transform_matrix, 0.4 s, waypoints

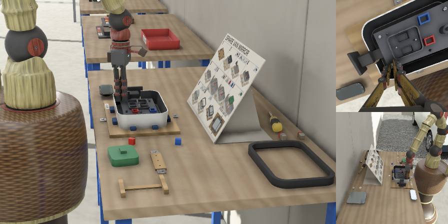R 386 58 59, 0 0 -100, -67 -75 0, 7. Base. Camera -467 -1617 658, 50 80 -33, 85 -53 1
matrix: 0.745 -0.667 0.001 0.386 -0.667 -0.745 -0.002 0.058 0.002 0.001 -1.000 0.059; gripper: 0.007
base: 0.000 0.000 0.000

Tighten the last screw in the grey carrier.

matrix: 0.252 -0.968 -0.002 0.389 -0.968 -0.252 -0.003 0.060 0.003 0.003 -1.000 0.059; gripper: 0.006
